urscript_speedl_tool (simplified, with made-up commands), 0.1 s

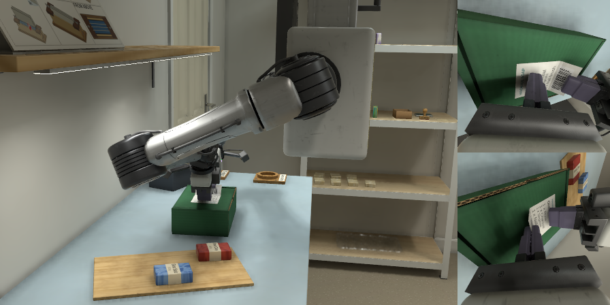R -51 423 1532, -8 70 -71, -6 -71 -70, 0. L -63 434 1456, 4 90 43, 10 -43 90, 0. Base. Camera 524, 0 21 98, 100 -2 0

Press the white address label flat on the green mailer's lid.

right: speedl(in_tool([0.000, 0.000, 0.000, 0.00, 0.00, 0.00]), a=5)
right: rq_move(254)
left: speedl(in_tool([-0.004, 0.021, -0.045, 0.00, 0.00, 0.00]), a=5)
left: rq_move(252)
set_base([0.000, 0.000, 0.00])
